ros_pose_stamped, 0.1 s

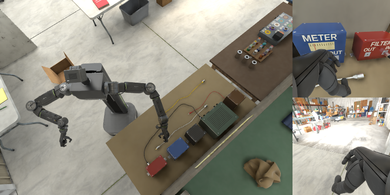R 502 -199 219, 51 50 -70, 70 -71 0, 20, tips 13 17 90, 14 62 92, 5 37 62, -8 33 56, -18 33 50. L 440 595 81, 44 -47 -76, -66 -75 8, 20, tips 13 -17 90, 14 -62 91, 5 -37 62, -8 -34 55, -18 -33 50. Base. Camera 740 626 1674, -41 -10 -91, -2 99 -10
right_pose: {position: {x: 0.5022, y: -0.1989, z: 0.2192}, orientation: {x: -0.853, y: -0.352, z: -0.357, w: 0.146}}
right_gripper: {position: 0.0196}
right_thumb: {thumb_x: 0.0134, thumb_y: 0.0172, thumb_z: 0.0904}
right_index: {index_x: 0.0140, index_y: 0.0618, index_z: 0.0915}
right_middle: {middle_x: 0.0051, middle_y: 0.0370, middle_z: 0.0623}
right_ring: {ring_x: -0.0082, ring_y: 0.0335, ring_z: 0.0556}
right_little: {little_x: -0.0179, little_y: 0.0329, little_z: 0.0501}
left_pose: {position: {x: 0.4396, y: 0.5953, z: 0.0814}, orientation: {x: 0.883, y: -0.320, z: 0.307, w: 0.156}}
left_gripper: {position: 0.0201}
left_thumb: {thumb_x: 0.0134, thumb_y: -0.0166, thumb_z: 0.0902}
left_index: {index_x: 0.0140, index_y: -0.0620, index_z: 0.0912}
left_middle: {middle_x: 0.0053, middle_y: -0.0367, middle_z: 0.0624}
left_ring: {ring_x: -0.0084, ring_y: -0.0335, ring_z: 0.0553}
left_little: {little_x: -0.0180, little_y: -0.0327, little_z: 0.0499}
base: {forward: 0.0000, left: 0.0000, turn_left: 0.000}

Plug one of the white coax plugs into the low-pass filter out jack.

right_pose: {position: {x: 0.5025, y: -0.1991, z: 0.2189}, orientation: {x: -0.853, y: -0.352, z: -0.357, w: 0.146}}
right_gripper: {position: 0.0197}
right_thumb: {thumb_x: 0.0130, thumb_y: 0.0162, thumb_z: 0.0903}
right_index: {index_x: 0.0138, index_y: 0.0621, index_z: 0.0916}
right_middle: {middle_x: 0.0051, middle_y: 0.0363, middle_z: 0.0617}
right_ring: {ring_x: -0.0083, ring_y: 0.0334, ring_z: 0.0555}
right_little: {little_x: -0.0173, little_y: 0.0329, little_z: 0.0494}
left_pose: {position: {x: 0.4653, y: 0.5841, z: 0.0741}, orientation: {x: 0.860, y: -0.388, z: 0.299, w: 0.144}}
left_gripper: {position: 0.0204}
left_thumb: {thumb_x: 0.0135, thumb_y: -0.0167, thumb_z: 0.0902}
left_middle: {middle_x: 0.0053, middle_y: -0.0368, middle_z: 0.0623}
left_ring: {ring_x: -0.0085, ring_y: -0.0334, ring_z: 0.0553}
left_little: {little_x: -0.0178, little_y: -0.0329, little_z: 0.0505}
base: {forward: 0.0001, left: -0.0002, turn_left: 0.000}
